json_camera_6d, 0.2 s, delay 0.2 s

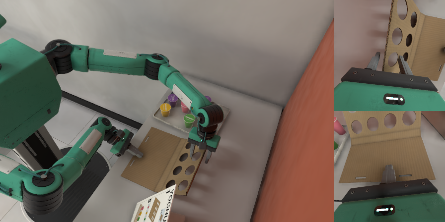R -119 192 1099, 75 59 30, -34 73 -60, 0. L 130 183 997, -10 80 59, -90 -33 29, 54. Base. Camera 982, -1 -64 -77
{"right": {"position": [-0.119, 0.192, 1.099], "rotation": [0.575, -0.342, -0.743, -0.337, 0.728, -0.596], "gripper": 0.000}, "left": {"position": [0.130, 0.183, 0.997], "rotation": [-0.430, 0.497, -0.754, -0.897, -0.331, 0.294], "gripper": 0.054}, "base": [0.000, 0.000, 0.000]}

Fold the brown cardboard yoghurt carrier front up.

{"right": {"position": [-0.120, 0.202, 1.108], "rotation": [0.601, -0.326, -0.730, -0.336, 0.726, -0.601], "gripper": 0.000}, "left": {"position": [0.095, 0.150, 0.996], "rotation": [-0.411, 0.509, -0.756, -0.906, -0.319, 0.278], "gripper": 0.054}, "base": [0.000, 0.000, 0.000]}
